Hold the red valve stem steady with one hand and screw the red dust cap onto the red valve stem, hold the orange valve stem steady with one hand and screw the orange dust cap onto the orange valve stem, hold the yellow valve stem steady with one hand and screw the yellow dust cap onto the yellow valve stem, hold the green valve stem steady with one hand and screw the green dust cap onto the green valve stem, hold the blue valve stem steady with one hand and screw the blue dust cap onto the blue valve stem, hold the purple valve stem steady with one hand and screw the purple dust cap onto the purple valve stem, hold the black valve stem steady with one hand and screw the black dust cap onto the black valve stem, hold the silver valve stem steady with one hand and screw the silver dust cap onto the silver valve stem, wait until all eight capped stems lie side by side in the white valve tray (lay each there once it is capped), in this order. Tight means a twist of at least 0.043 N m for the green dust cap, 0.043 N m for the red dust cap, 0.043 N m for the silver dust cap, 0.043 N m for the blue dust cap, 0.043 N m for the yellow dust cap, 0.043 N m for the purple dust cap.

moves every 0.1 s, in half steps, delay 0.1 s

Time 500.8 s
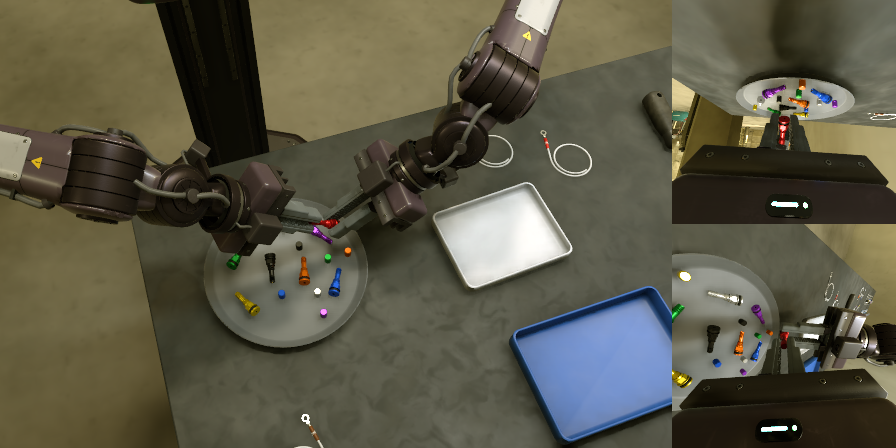C561 R496682351570568523564427524009e375635356 L501690353427564476531500405015e579626438

R501500504517516505500
hold
hold
R499502504500498498515
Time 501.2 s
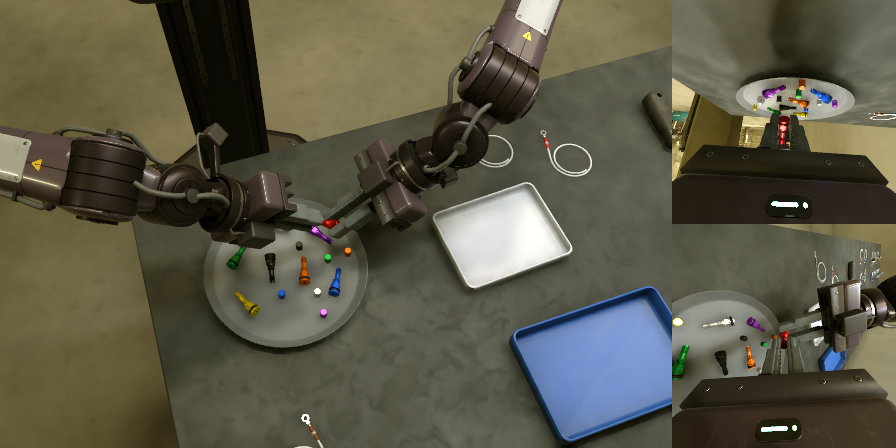C561 R496682351570568523569428504009e375635356 L501690353427564476531500405015e579626438

R499500504500498498508
R499500504500500500500
hold
R500500502
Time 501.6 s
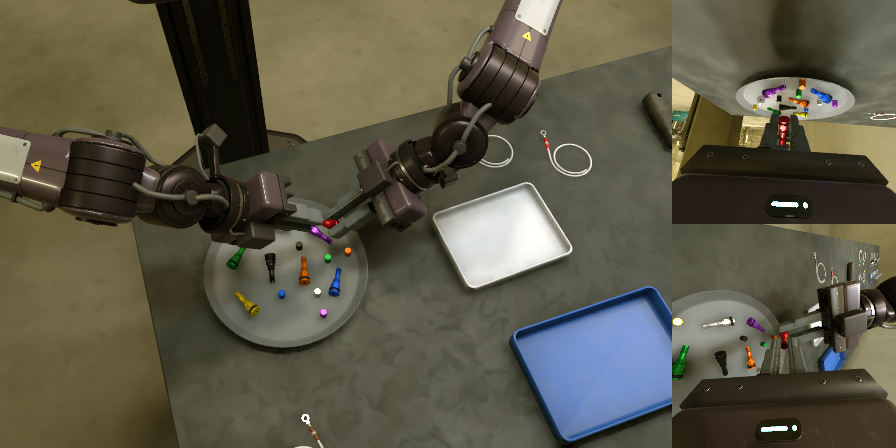C561 R496683352570568523569428504017e375636356 L501690353427564476531500405015e579626438

hold
R498500502494494499500
R498498502466466488500
R498498502435436478500e498476489
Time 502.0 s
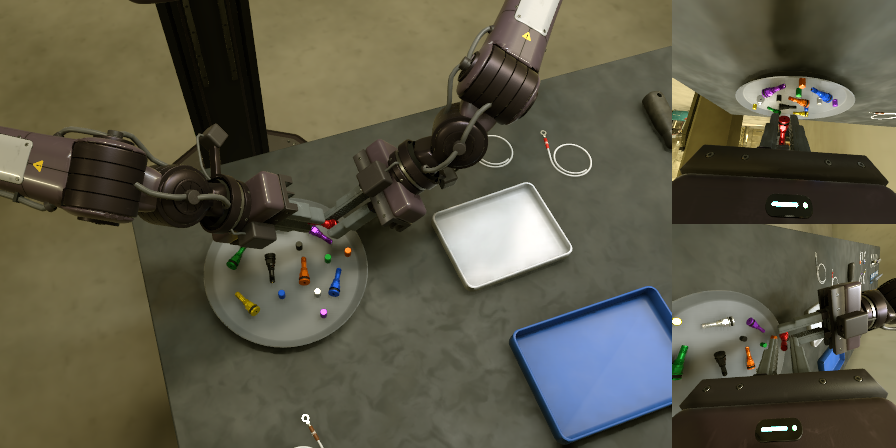C561 R496683352570568524567427512017e375635355 L501690353427564476531500405015e579626438

R498498500421424474500
R498498502419422474500
R498498502419422474500
R500498502417422473500e500474490
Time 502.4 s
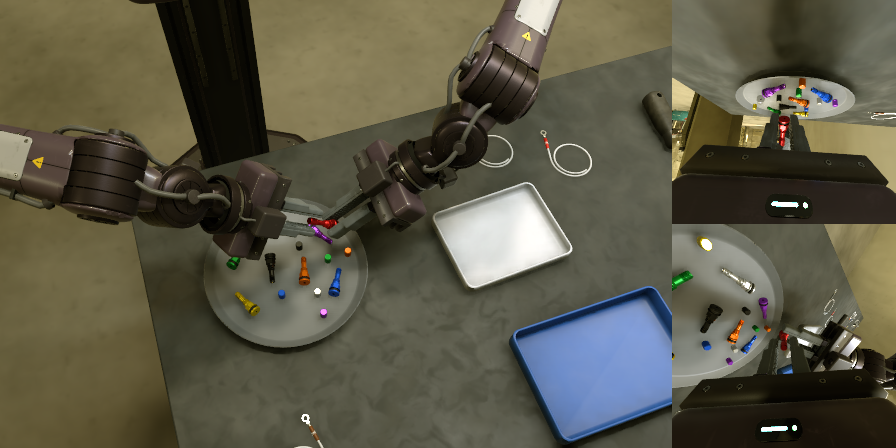C561 R496683351570568524525446581017e375629353 L501690353427564476531500405015e579626438

R498498502417422473500
R498498502419422474500
R498498502419422474500
R498498502419422474500e504472491
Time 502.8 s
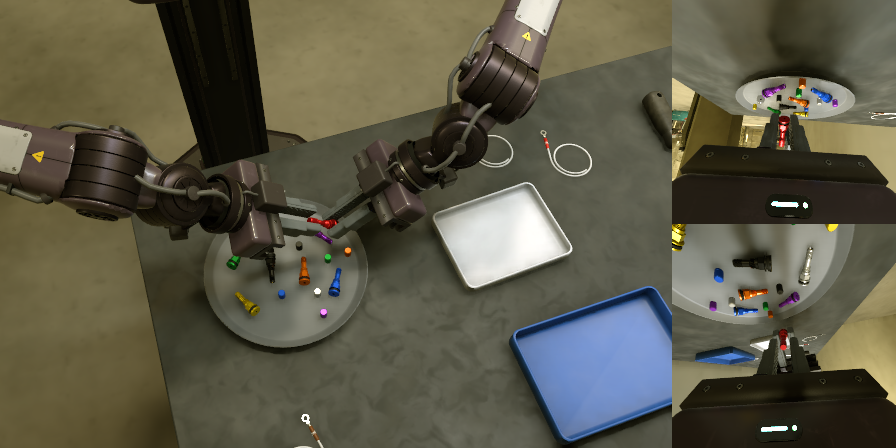C561 R496683351570568523463506593017e374624352 L501690353427564476531500405015e579626438

R498498502419422474500
R498498500419422474500
R498498502419422474500
R500498502417422473500
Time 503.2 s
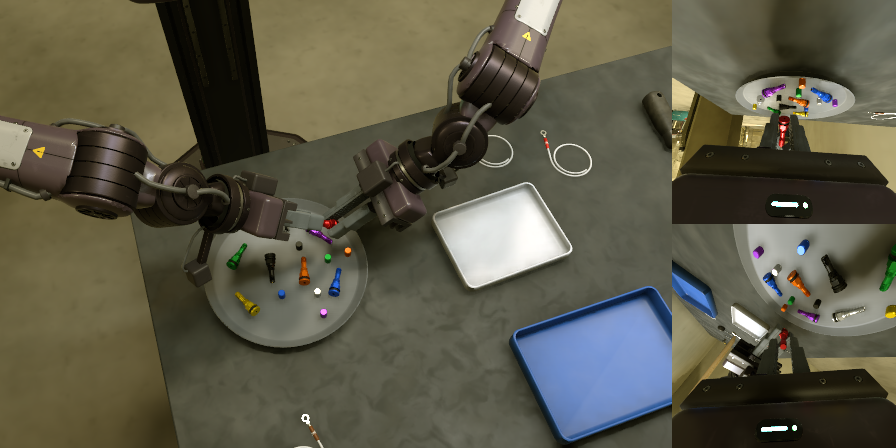C561 R496683351570568523429561535017e375618350 L501690353427564476531500405015e579626438

R498498502419422474500e508470491
R498498502419422474500
R500498502419422474500
R500498502419420474500
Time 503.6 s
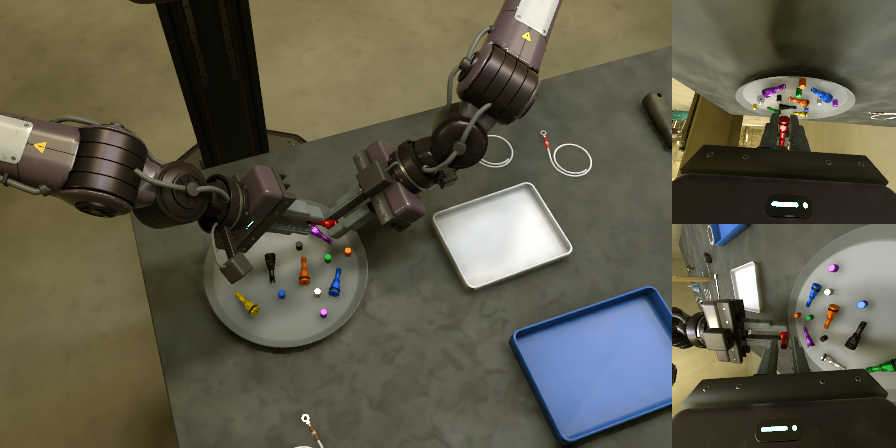C561 R496682351570568523448570451017e376612349 L501690353427564476531500405015e579626438

R498498502417420473500
R498498502417422473500e512470492
R498498502419422474500
R498498502419422474500
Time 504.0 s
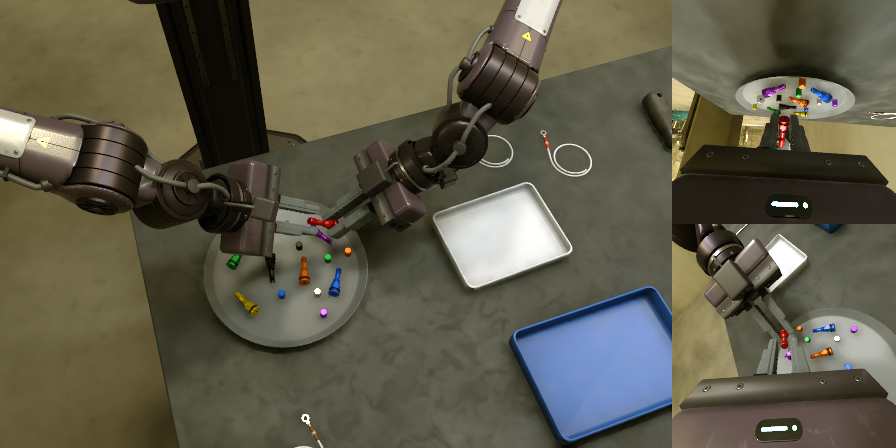C561 R496682351570568523506526404017e378606347 L501690353427564476531500405015e579626438

R500498502421422474500
R500498502425426475483
R498498500454456484500
R498500502485486495500
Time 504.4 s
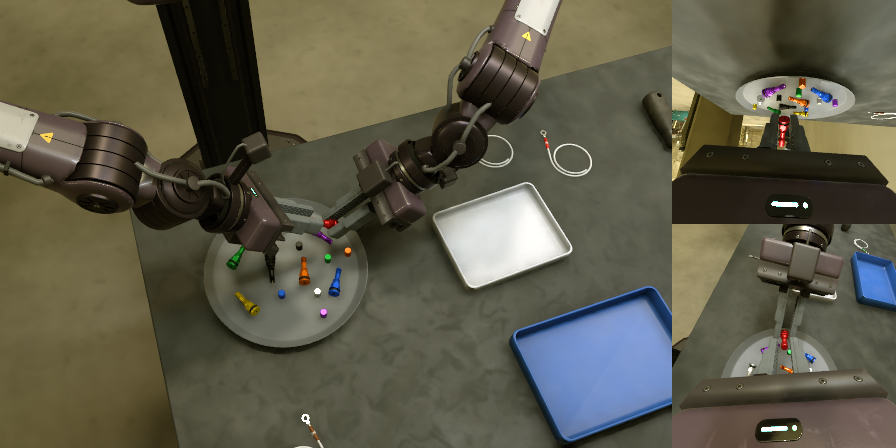C561 R496682351570568523556468424017e379601347 L501690353427564476531500405015e579626438

hold
hold
hold
R498498502506506501500
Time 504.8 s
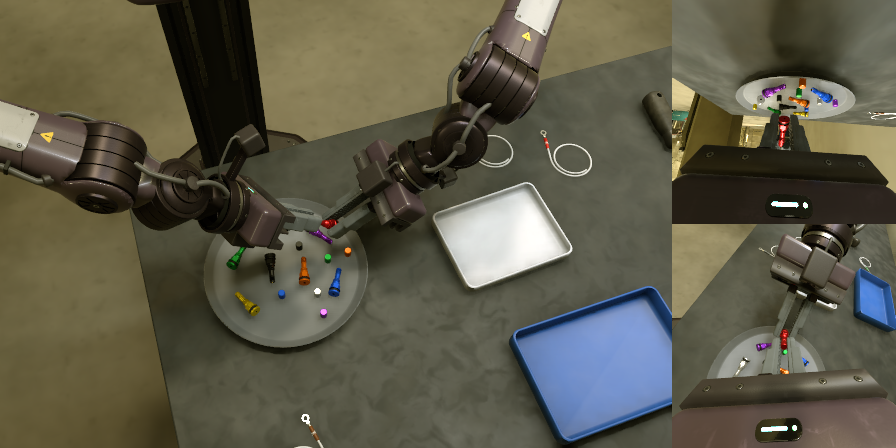C561 R496682351570568523558465426009e379601347 L501690353427564476531500405015e579626438

R498498502535534510500
R498498502565564522500e496518499
R498500502579576526500
R500500502581578526500
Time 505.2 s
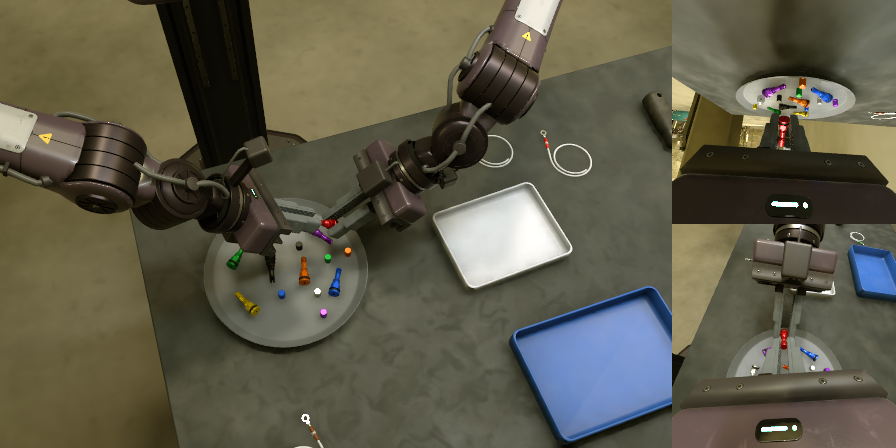C561 R496682351570568523531500405009e378605347 L501690353427564476531500405015e579626438

R497500504581578526500
R497498504581578524500
R499498504581578524500
R500498502581578526500e500522502
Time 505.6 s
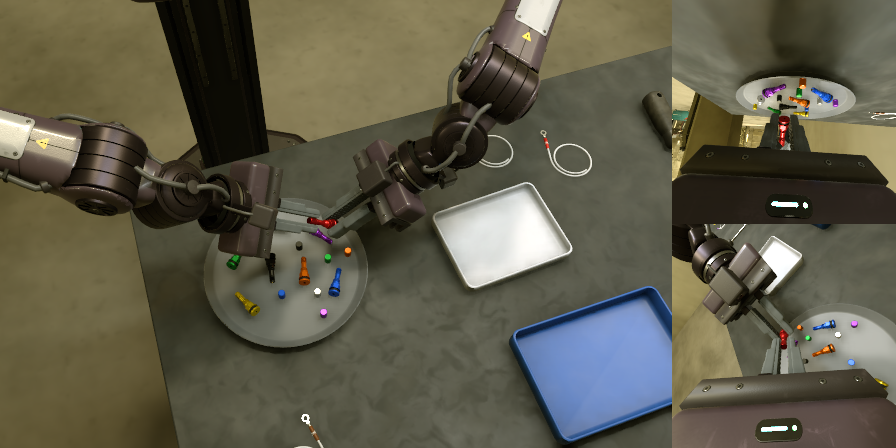C561 R496682351570568523469558424009e376612349 L501690353427564476531500405015e579626438

R500498502581578526500
R499498504581578526500
R499498504581578524500
R497498504581576524500
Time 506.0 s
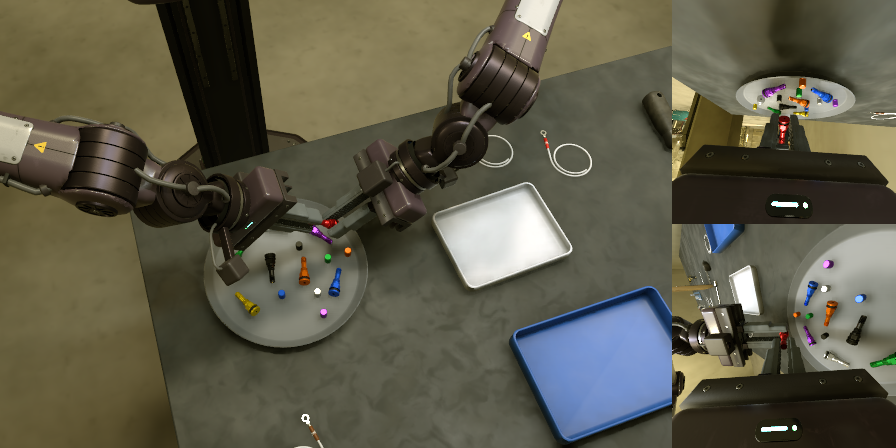C561 R496682351570568522430572500009e375618350 L501690353427564476531500405015e579626438

R497498504583576525500e501520504
R500498502583578527500
R500500502581578526500
R499500504581578526500
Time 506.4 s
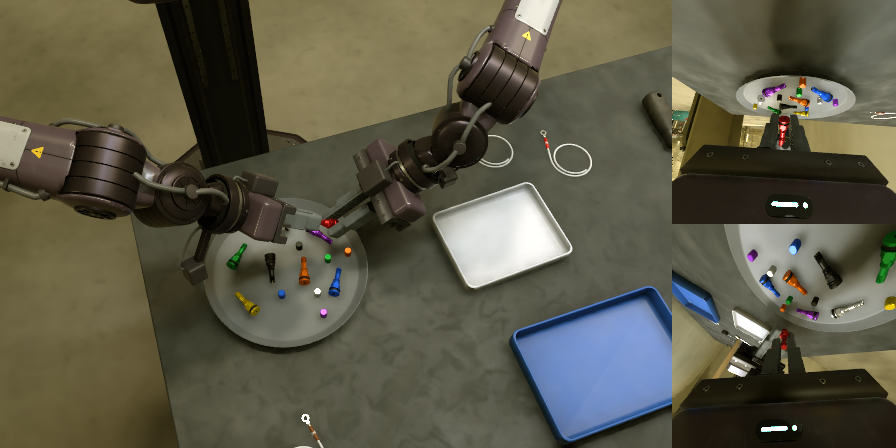C561 R496682351570568523444532576009e374623351 L501690353427564476531500405015e579626438

R499498504581578524500
R500498502581578524500e503520505
R500498502583578525500
R500498502583578527500
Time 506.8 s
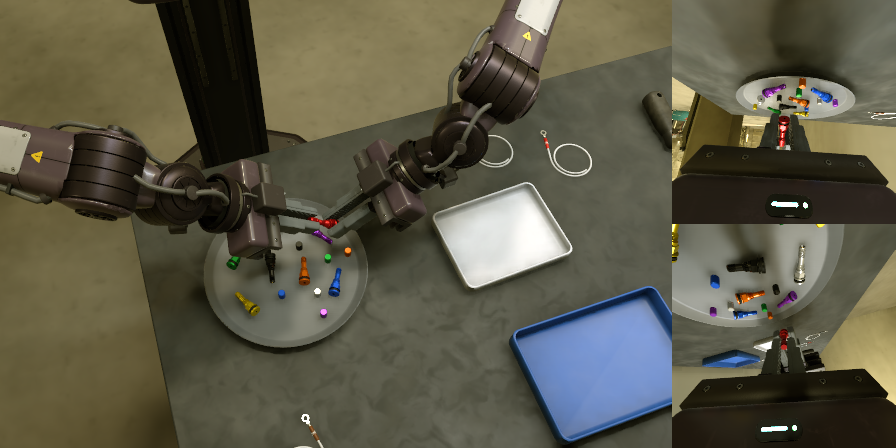C561 R496683351570568523499469595009e374628353 L501690353427564476531500405015e579626438

R500498502581578526500
R500498502581578524500
R497498504581578524500e505520507
R498498502575572523514
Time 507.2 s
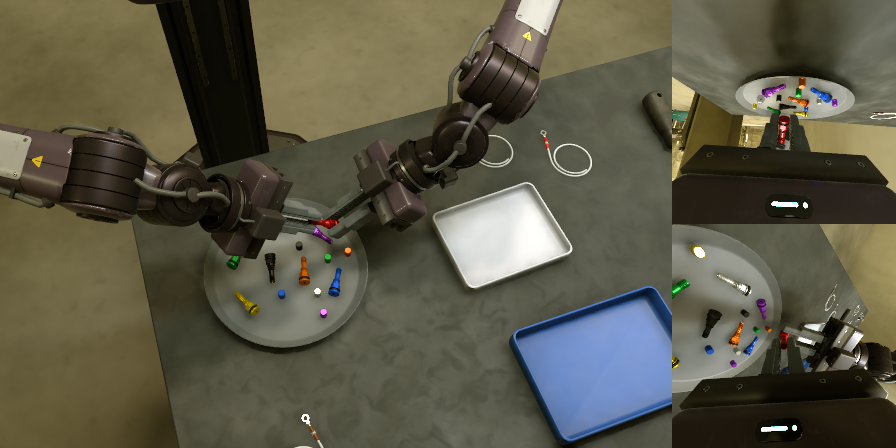C561 R496682351570568523556428542009e375633355 L501690353427564476531500405015e579626438

R500498502546544514508
hold
R498498502502502500500
R498500502
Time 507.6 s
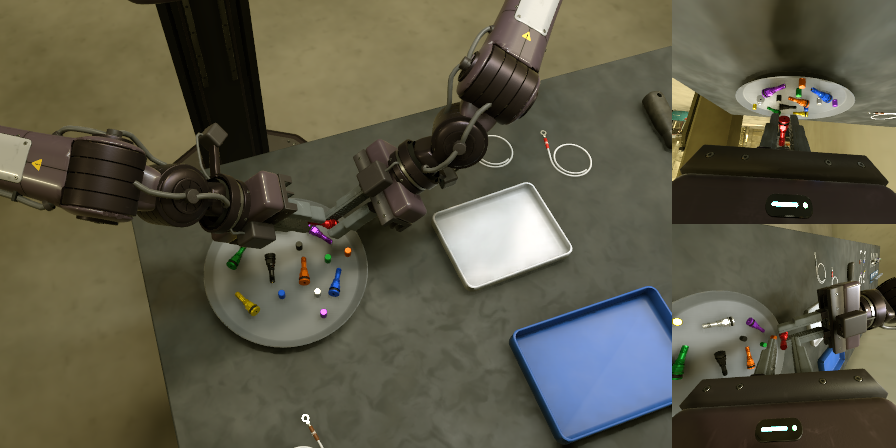C561 R496682351570568523569428504023e375635356 L501690353427564476531500405015e579626438

hold
R498500502494494497500
R498498502466466488500
R500498500433436478500
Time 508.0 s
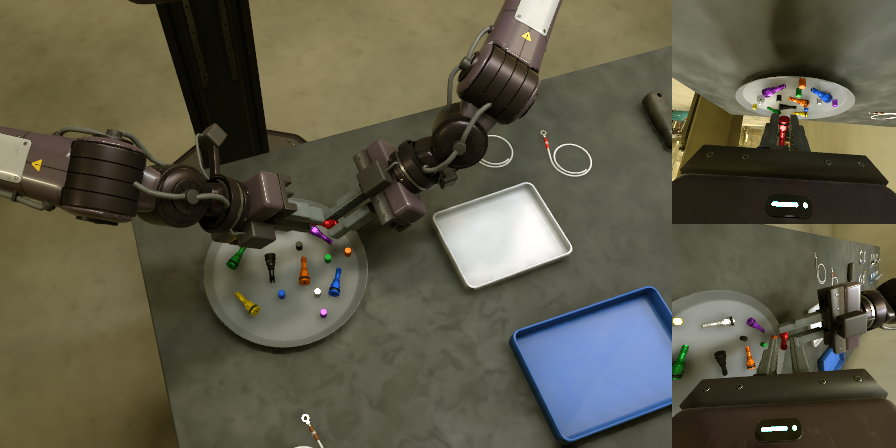C561 R496683351570568524567427512017e375634355 L501690353427564476531500405015e579626438

R500498502421424474500
R498498502419422474500e500472488
R498498502417422473500
R498498502417422473500
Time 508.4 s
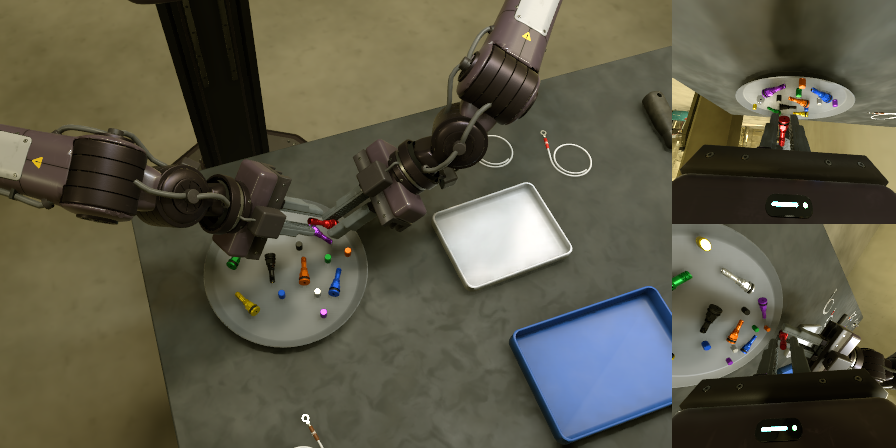C561 R496682351570568523524447581017e374629353 L501690353427564476531500405015e579626438

R498498502419422474500
R498498502419422474500
R500500502419422474500e504474491
R500500502419422474500
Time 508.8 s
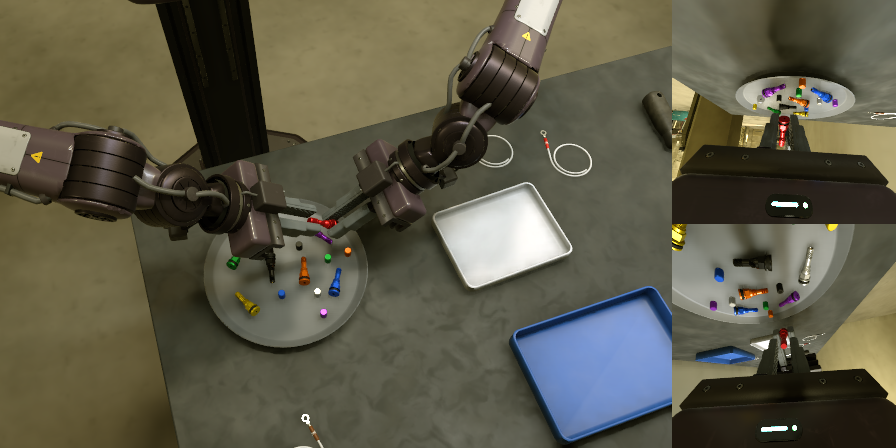C561 R496683351570568524463506593017e374624352 L501690353427564476531500405015e579626438

R498498502419422474500
R498498502419422474500
R498498502419422474500e506472491
R498498502417422473500
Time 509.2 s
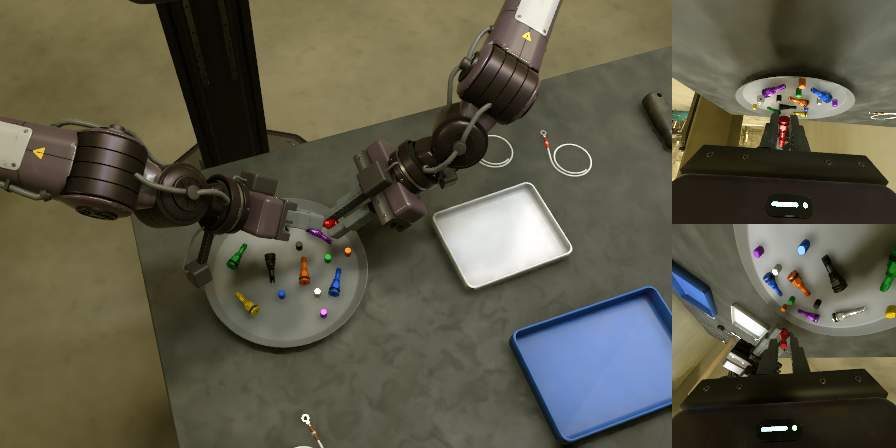C561 R496682351570568524429561535017e375618350 L501690353427564476531500405015e579626438

R500498502417422473500
R500500502419422474500
R500498502419422474500e512472492
R498498502419422474500
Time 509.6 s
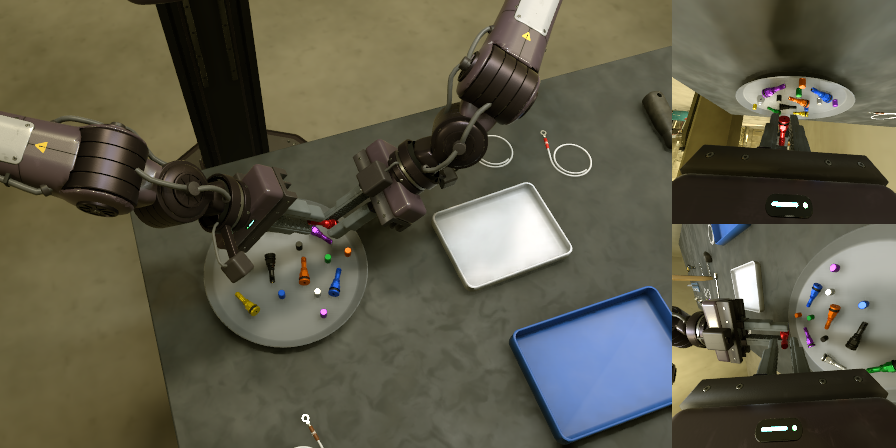C561 R496683351570568523448570451017e376612348 L501690353427564476531500405015e579626438

R498498502419422474500
R498500502419422474500
R498498502419420474500
R498498502419420474500e514470492
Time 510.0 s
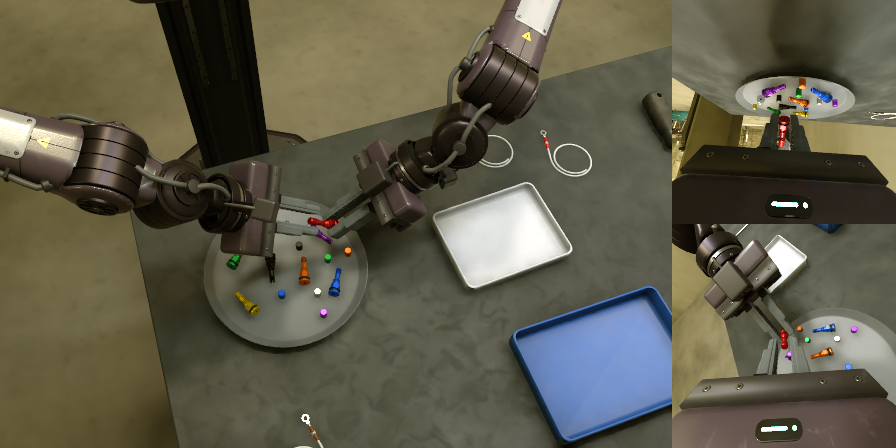C561 R496683351570568523506527404017e377607347 L501690353427564476531500405015e579626438

R500498502420422472500
R500498502425428475483
R498500502454456486500
R498500502485486495500
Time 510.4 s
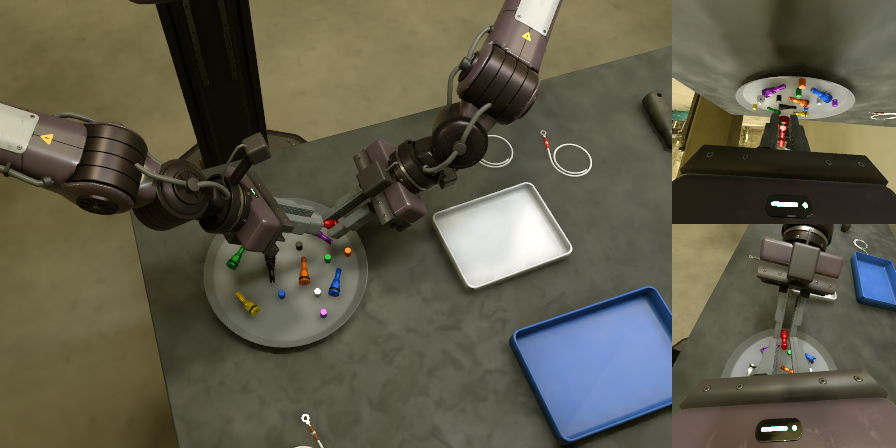C561 R496682351570568523556468424017e379601347 L501690353427564476531500405015e579626438

hold
hold
R498498502500500500500
hold
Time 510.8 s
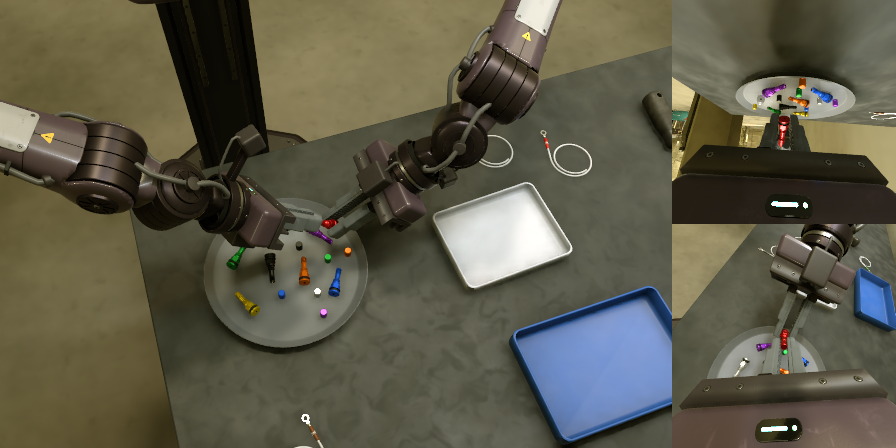C561 R496683351570568523558466426009e379601347 L501690353427564476531500405015e579626438

hold
R500498502535534510500
R500498502569568522500e496522501 Le499502496
R498498502581576526500
R498498502581578524500
